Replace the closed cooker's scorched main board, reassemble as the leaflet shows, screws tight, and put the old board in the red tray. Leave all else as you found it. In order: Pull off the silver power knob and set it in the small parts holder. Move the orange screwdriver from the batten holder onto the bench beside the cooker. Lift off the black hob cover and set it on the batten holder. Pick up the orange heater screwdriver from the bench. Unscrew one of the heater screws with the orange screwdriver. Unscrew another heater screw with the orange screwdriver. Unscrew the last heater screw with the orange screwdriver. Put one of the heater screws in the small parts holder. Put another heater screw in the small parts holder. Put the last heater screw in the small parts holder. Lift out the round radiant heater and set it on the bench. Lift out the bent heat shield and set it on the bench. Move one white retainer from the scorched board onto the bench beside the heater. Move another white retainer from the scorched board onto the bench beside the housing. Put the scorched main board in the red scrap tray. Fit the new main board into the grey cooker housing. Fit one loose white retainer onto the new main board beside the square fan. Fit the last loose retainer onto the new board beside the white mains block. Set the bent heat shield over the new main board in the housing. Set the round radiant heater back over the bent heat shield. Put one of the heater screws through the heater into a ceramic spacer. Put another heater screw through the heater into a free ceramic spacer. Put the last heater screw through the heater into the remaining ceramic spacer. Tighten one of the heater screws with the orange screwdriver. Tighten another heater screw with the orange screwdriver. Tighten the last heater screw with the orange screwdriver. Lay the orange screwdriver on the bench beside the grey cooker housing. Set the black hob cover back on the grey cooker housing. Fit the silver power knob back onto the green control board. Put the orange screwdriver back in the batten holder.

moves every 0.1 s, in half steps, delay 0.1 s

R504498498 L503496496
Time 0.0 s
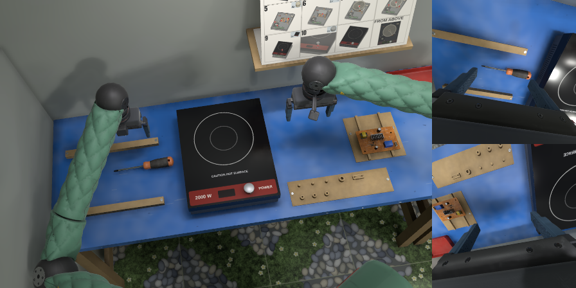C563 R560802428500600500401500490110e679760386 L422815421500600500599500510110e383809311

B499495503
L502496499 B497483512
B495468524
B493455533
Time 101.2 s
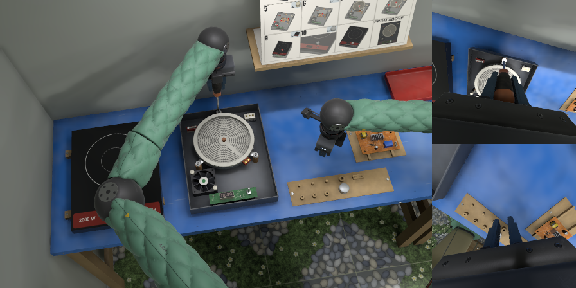C563 R574825410500600500544500590017e698766392 L491803457500600500600500506029e436753342

L503496496500602500500e509484513
L501498497500602500500
L502494499500602500500
L501496497500604500500
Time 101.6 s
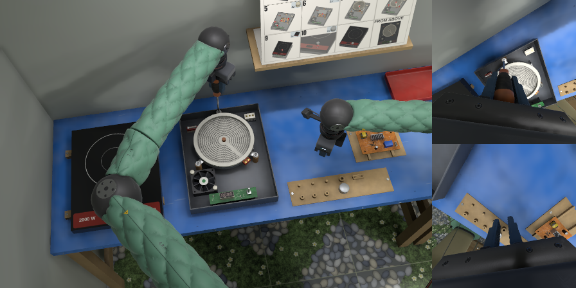C563 R574825410500600500544500590017e698766392 L492803457500600500578500438029e435750343

L501496497500602500500e513494512
L500498496500602500500
L503496496502602499500e511492512
L502496495502602499500
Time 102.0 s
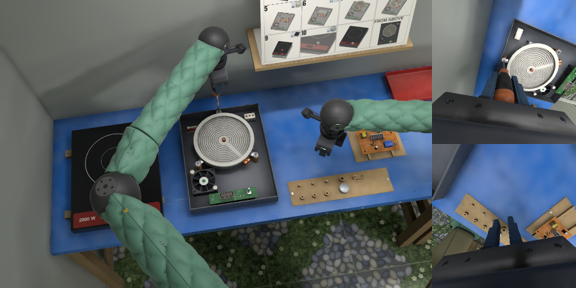C563 R574825410500600500544500590017e698765392 L492803457500600500515500401029e435748343

L500496496500594500500
L498504496500562500500
L501512497500522500500
L501510497500486500500e515506512
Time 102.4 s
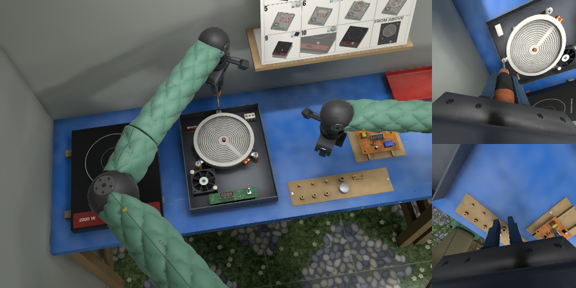C563 R574825410500600500544500590017e698766392 L492803457500600500454500411029e434746343

L501504497500462500500
L499504498500434500500
L500504500500410500500
L500504500499400498500e516516510
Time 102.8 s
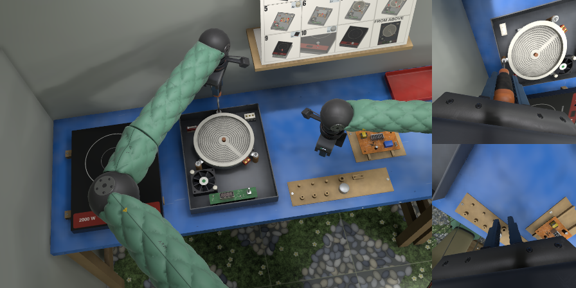C563 R574825410500600500544500590017e698766392 L492804457500600500477500403029e434747343

L499504498500396500500
L499504498502396499500
L499504498502394499500
L497504499502394499500
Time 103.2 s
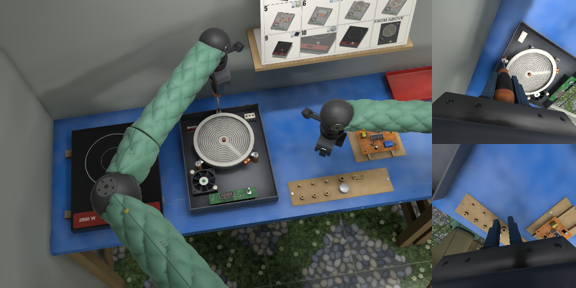C563 R574825410500600500544500590017e698766392 L492804457500600500547500412029e435749343

L499504498500396500500e517522507
L496504497502396499500
L498504496502396499500e514520506
L498504496502394499500
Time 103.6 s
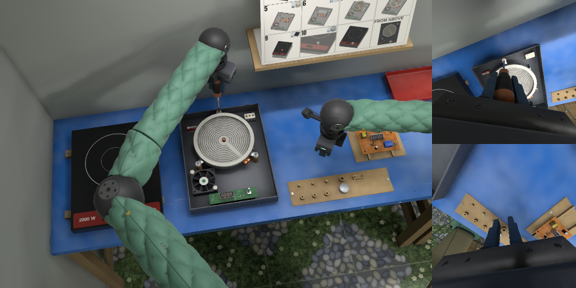C563 R574825410500600500544500590017e698766392 L492804457500600500594500467029e436752343

L498504496500394500500
L498504496502394499500e515520508
L498504496502394499500
L498504496502394499500
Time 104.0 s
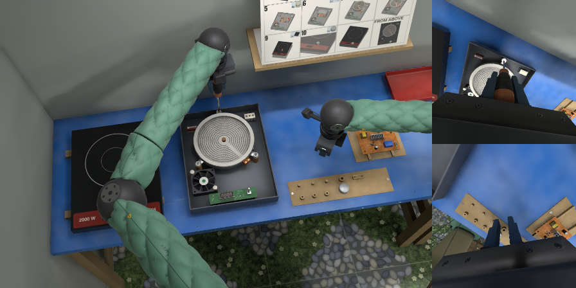C563 R574825410500600500544500590017e698766392 L491804457499600500592501540029e437756342

L498504496502402499500
L498504496502438499500
L498504496502474499500
hold
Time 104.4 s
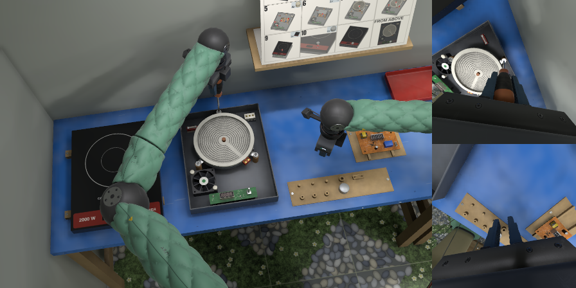C563 R574825410500600500544500590017e698766392 L491804457500600500550500586029e438759342

hold
L501496497
L501488497500502500500
L501486497500516500500e509488513
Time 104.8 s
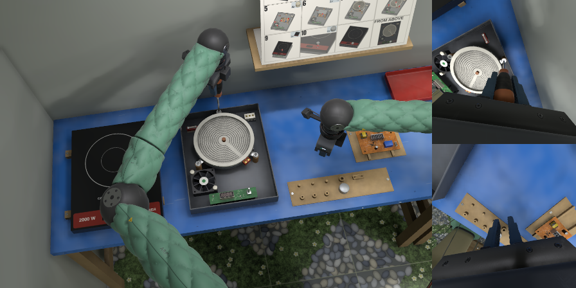C563 R574825410500600500544500590017e698766392 L491804457500600500548500588029e438760342

L501490497500538500500
L499494498500566500500
L499494498500588500500
L499496498500600500500e509484513
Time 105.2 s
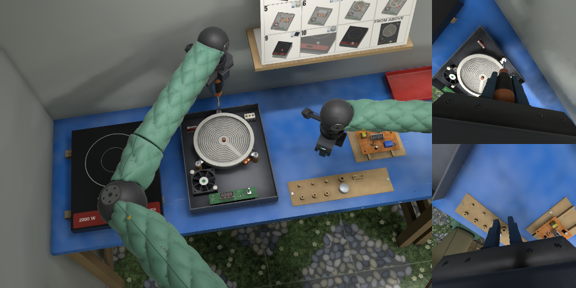C563 R574825410500600500544500590017e698766392 L491803457500600500576500565029e437757342

L501498497500600500500
L500496500500602500500
L502496499500604500500e511486512
L501494497500600500500
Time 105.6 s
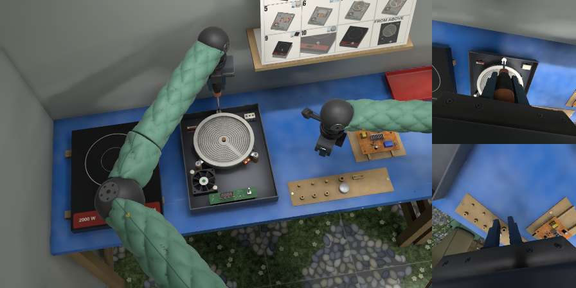C563 R574825410500600500544500590017e698766392 L491803457500600500600500497029e436754342

L501496497500600500500
L503498496500602500500
L503496496500604500500e511490512
L501496497500604500500
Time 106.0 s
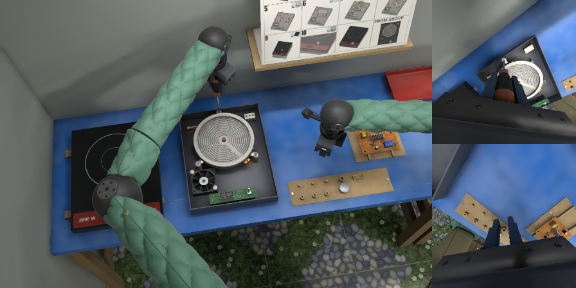C563 R574825410500600500544500590017e698766392 L492803457500600500571500430029e435751343

L501494497500600500500e511488512
L502498495500604500500
L500496496500604500500
L501496497500602500500e510490511
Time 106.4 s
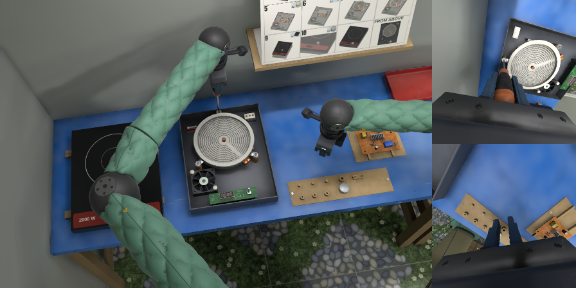C563 R574825410500600500544500590017e698766392 L492803457500600500506500400029e435748343

L501496497500596500500
L501504497500560500500
L500512496
L501510497500486500500
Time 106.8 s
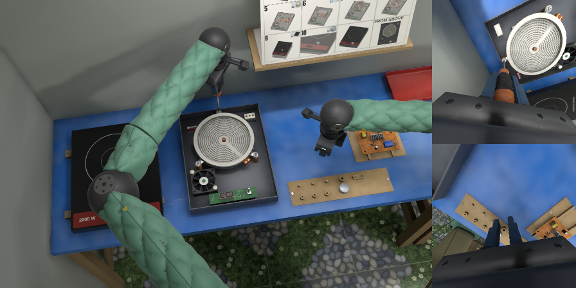C563 R574825410500600500544500590017e698766392 L492804457500600500453500412029e434745343

L499504498500462500500
L499504498500434500500
L499504498501410497500e516520510
L499504498500396500500
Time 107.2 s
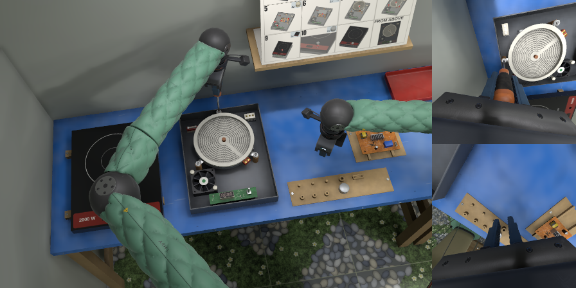C563 R574825410500600500544500590017e698766392 L492804457500600500484500401029e435747343

L499504498500394500500
L499504498500396500500e516520510
L497504499502396499500
L499504498502396499500
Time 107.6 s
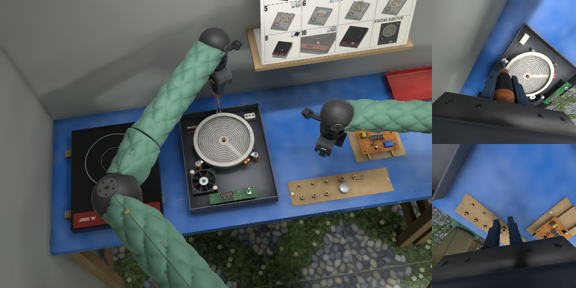C563 R574825410500600500544500590017e698766392 L492804457500600500556500417029e435750343

L498504496502396499500e515520508
L496504497502396499500
L496504497501394497500
L498504496500396500500e517522507
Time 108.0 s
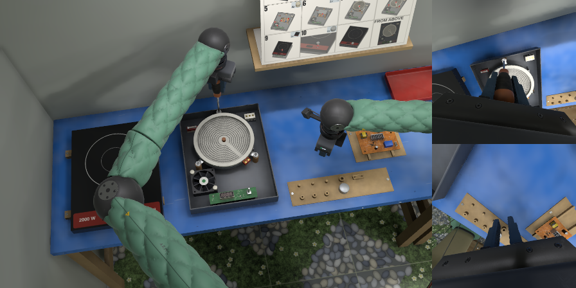C563 R574825410500600500544500590017e698766392 L491804457500600500597500477029e436752342

L498504496500396500500
L498504496502394499500
L498504496502394499500e517526507
L498504496502396499500
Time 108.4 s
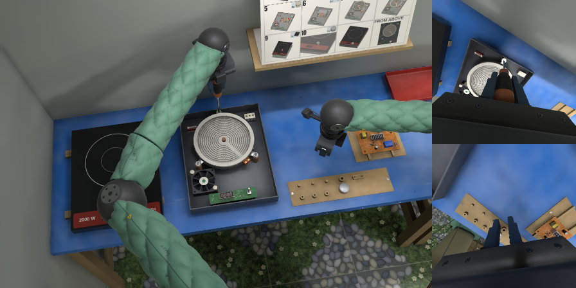C563 R574825410500600500544500590017e698766392 L491804457500600500587500549029e437756342

L498504496502402499500
L498504496502438499500
L498504496500474500500
hold
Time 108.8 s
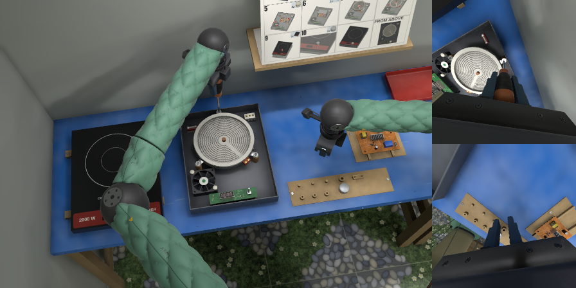C563 R574825410500600500544500590017e698766392 L491804457500600500549500587029e438760342

hold
L501496497
L501488497500502500500e510492511
L499486498500516500500
L498488496502536499500
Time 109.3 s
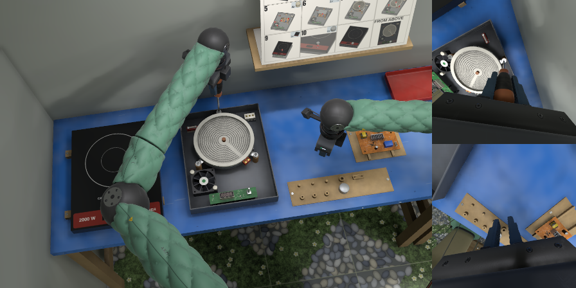C563 R574825410500600500544500590017e698766392 L491804457500600500549500587029e438759342

L501494497500566500500
L501496497500590500500
L502496499500598500500e509484513
L499498498500600500500
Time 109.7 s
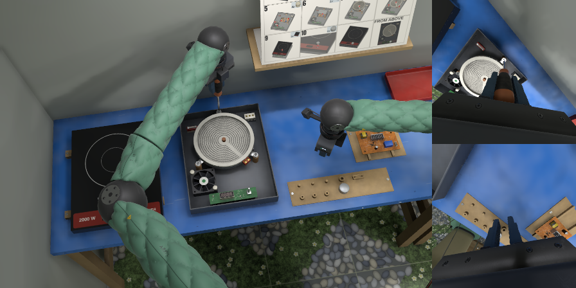C563 R574825410500600500544500590017e698766392 L491802457500600500582500558029e437757342

L500496500500602500500
L501496497500602500500e508484512
L501494497500602500500
L501496497500602500500
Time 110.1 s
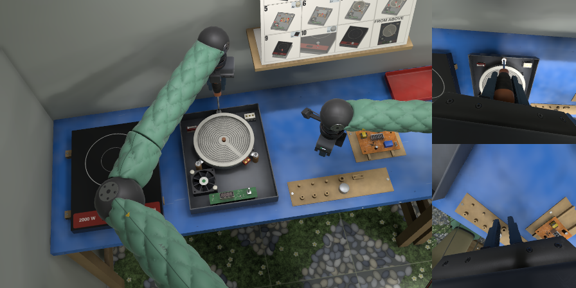C563 R574825410500600500544500590017e698766392 L491803457500600500599500488029e436753342

L503498496500602500500
L501496497500602500500e511488512
L501496497500602500500
L501494497500602500500
